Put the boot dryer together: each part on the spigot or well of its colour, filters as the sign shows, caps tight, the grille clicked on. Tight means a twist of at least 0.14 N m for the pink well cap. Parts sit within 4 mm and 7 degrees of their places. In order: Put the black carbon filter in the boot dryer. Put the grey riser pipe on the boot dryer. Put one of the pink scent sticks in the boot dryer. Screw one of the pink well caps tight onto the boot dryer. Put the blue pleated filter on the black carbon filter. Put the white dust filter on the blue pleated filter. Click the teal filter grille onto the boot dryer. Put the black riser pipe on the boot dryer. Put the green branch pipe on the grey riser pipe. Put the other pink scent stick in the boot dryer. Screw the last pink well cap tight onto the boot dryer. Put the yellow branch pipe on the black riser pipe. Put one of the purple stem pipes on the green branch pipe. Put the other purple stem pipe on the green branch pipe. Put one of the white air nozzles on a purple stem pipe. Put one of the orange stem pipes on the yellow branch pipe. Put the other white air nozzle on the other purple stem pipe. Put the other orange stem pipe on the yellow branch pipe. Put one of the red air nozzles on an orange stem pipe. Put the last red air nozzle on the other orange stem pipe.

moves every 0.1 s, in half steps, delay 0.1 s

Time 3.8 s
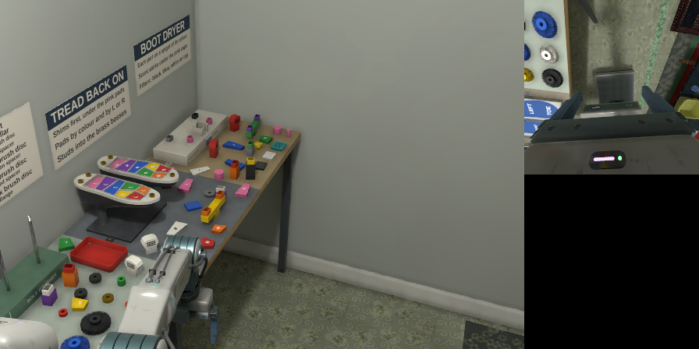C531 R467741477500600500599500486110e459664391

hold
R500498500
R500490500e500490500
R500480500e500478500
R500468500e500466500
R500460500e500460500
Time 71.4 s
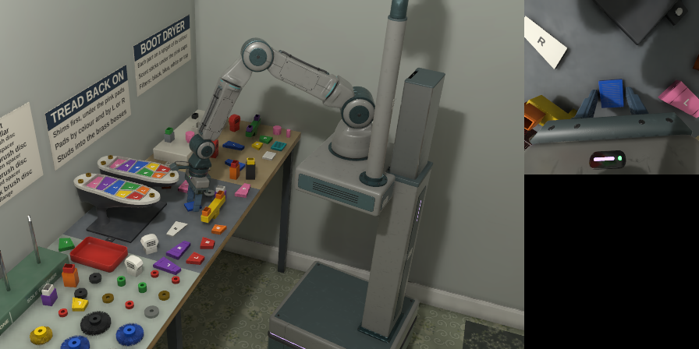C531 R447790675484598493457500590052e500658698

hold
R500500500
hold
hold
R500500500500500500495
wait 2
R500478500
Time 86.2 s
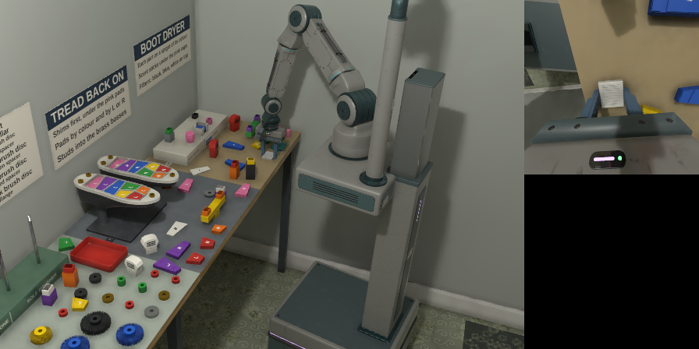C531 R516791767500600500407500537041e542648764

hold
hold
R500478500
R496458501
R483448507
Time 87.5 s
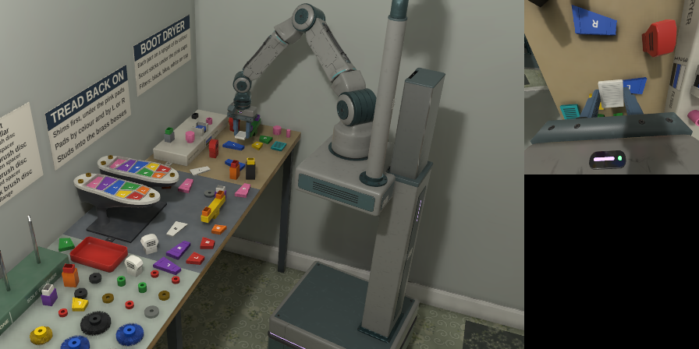C531 R485773778500600500407500537041e545650767

R399466536
R399466538500500500500
R399466538
R401466537
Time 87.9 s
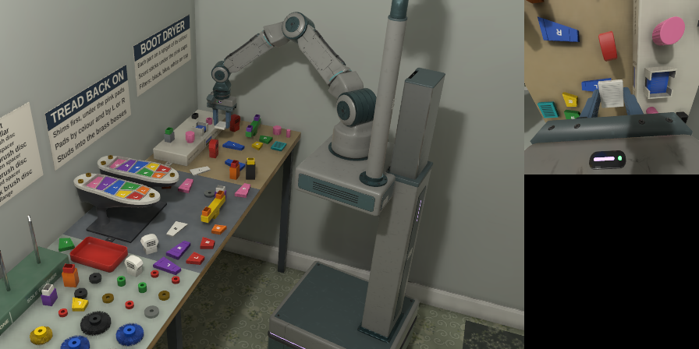C531 R465766786500600500407500536041e537658767

R404468535
R420480530
R439496525
R466516516
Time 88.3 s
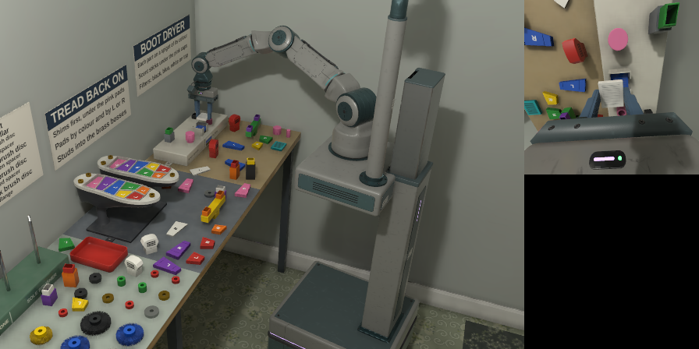C531 R447761792500600500407500536041e525670764

R487528506
R498528500
R500518500
R500510500
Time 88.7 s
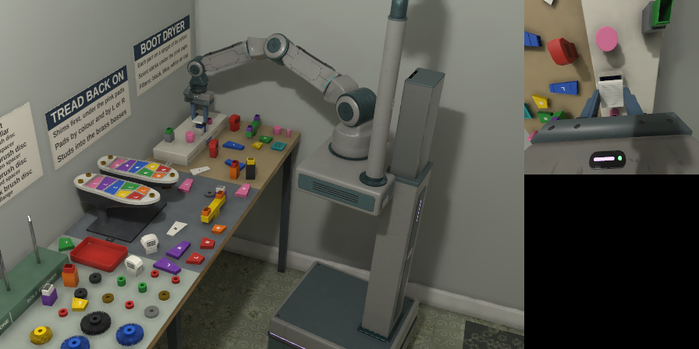C531 R444765793500600500407500536041e521677763

hold
R502502500
hold
R500500500
hold
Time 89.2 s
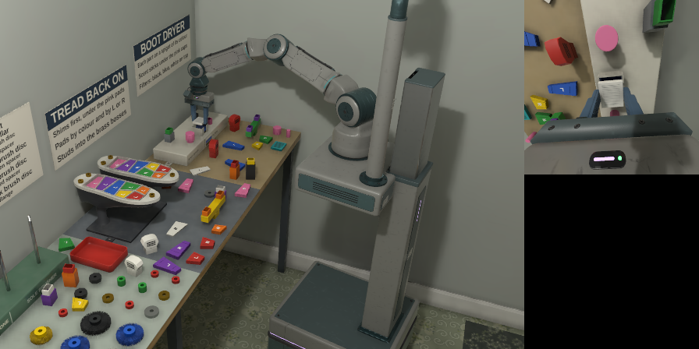C531 R444766793500600500407500536041e521677763

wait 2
R500508500
R500516498498498500500
R500518498
R500514500
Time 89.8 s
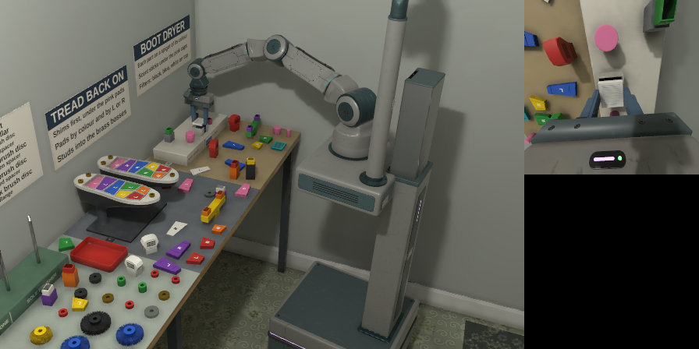C531 R444768793500600500406500535041e520678764

R500512500
R500512500
R498508500
hold
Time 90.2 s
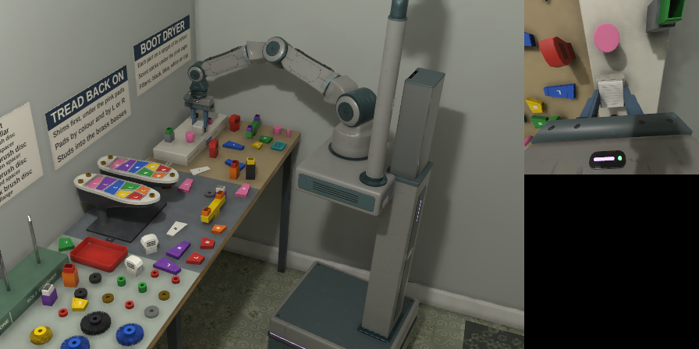C531 R444771793500600499406500535041e520680764

R500500500
hold
R500502500
R500510500
R500520500
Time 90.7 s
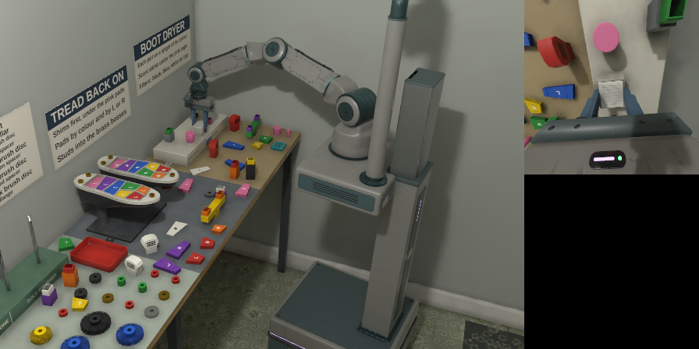C531 R444771793500600499406500535041e520681764

R500516500
hold
hold
R500502500500500500510
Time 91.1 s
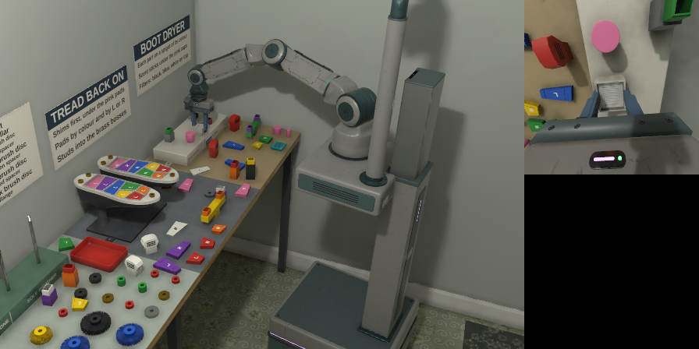C531 R444774793500600499406500535041e519682764

hold
hold
hold
R502486500
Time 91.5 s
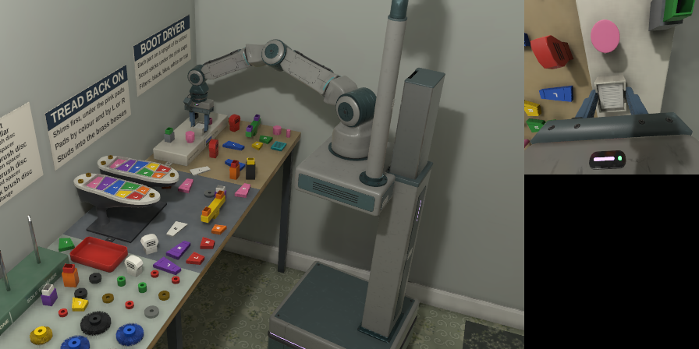C531 R443774793500600499406500535051e519682764

R504466499
R520452499500500500518e524458510
R548454496e546436519
R578466495500502500500e565422525
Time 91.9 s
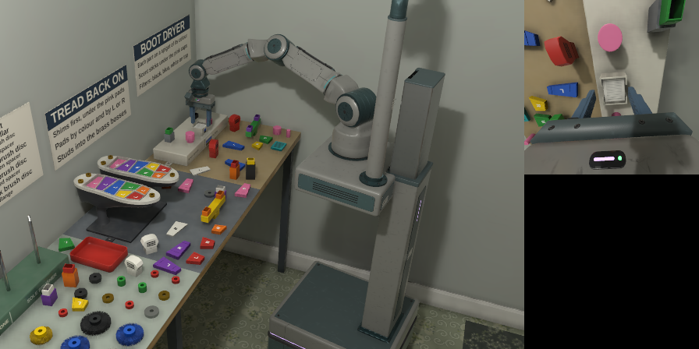C531 R446768793500600500406500535069e521678764

R602480493
R614492491
R618498492
R620502490500502500500
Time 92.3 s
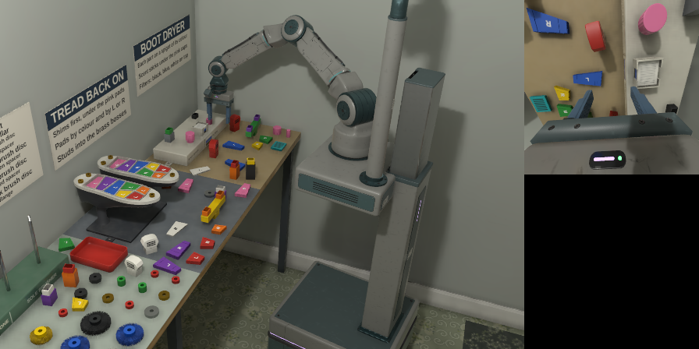C531 R467764791500600500407500536069e536661769

R620502490
R618504490500502498500
R618506492
R618508490
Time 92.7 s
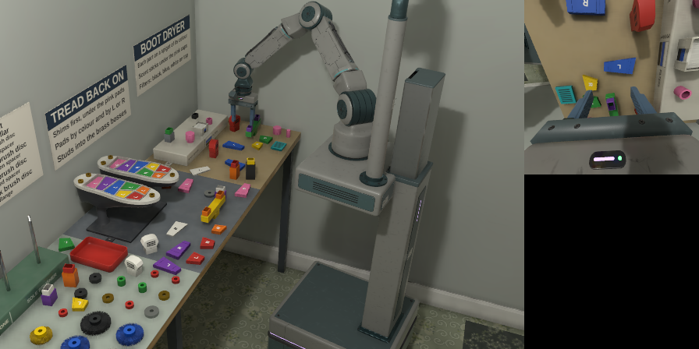C531 R491765789500600500407500537069e552648769

R618510490500502500500e568464496
R614520491
R610532491
R590546493
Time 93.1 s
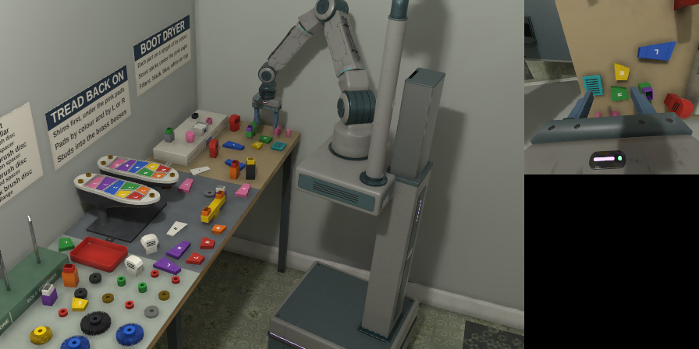C531 R515768787499600500408499538069e565641768

R560556496500502498500
R530558499
R510548498
R502532500
